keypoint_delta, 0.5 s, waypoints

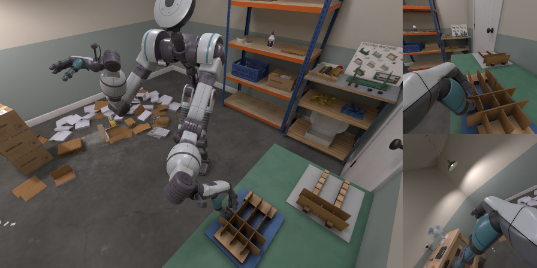R -703 351 853, -65 22 -73, -75 -7 65, 119, tips 21 -14 152, 30 130 154, 6 130 155. L 96 709 334, 42 86 -30, -67 6 -74, 15, tips 21 -40 153, 30 -76 155, 5 -76 154. Base. Camera 793, -2 67 74, 100 3 0

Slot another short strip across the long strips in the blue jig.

R500500500 L554444513501499501496500494t500500500i500500500m500500500 B500500500
